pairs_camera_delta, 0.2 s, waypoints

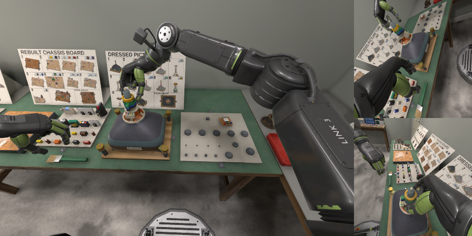R -160 -80 460, -24 91 34, -87 -35 34, 32, tips 15 16 124, 15 81 126, 6 44 74, -9 39 64, -21 39 58. L -378 84 408, -1 67 74, -73 50 -46, 41, tips 15 -19 124, 24 -75 125, 7 -75 125, -10 -40 66, -22 -40 59. Base. Head 2 47. Camera 525, 0 -68 -73

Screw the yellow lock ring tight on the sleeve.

R: position x=+12 y=-5 z=+4 rotation rx=-0.1 ry=+0.0 rz=+0.0 grip=-2 thumb thumb_x=+0 thumb_y=+0 thumb_z=+0 index index_x=+0 index_y=-3 index_z=+0 middle middle_x=+0 middle_y=+0 middle_z=-1 ring ring_x=+0 ring_y=+0 ring_z=+0 little little_x=+0 little_y=+0 little_z=+0 | L: position x=+0 y=+0 z=+0 rotation rx=-0.2 ry=+0.6 rz=+0.7 thumb thumb_x=+0 thumb_y=+0 thumb_z=+0 index index_x=+0 index_y=+0 index_z=+0 middle middle_x=+0 middle_y=+0 middle_z=+0 ring ring_x=+0 ring_y=-1 ring_z=-1 little little_x=+0 little_y=+0 little_z=+0 | base forward=+0 left=+0 turn_left=+0.0 | head pan=-0.4 tilt=+0.0
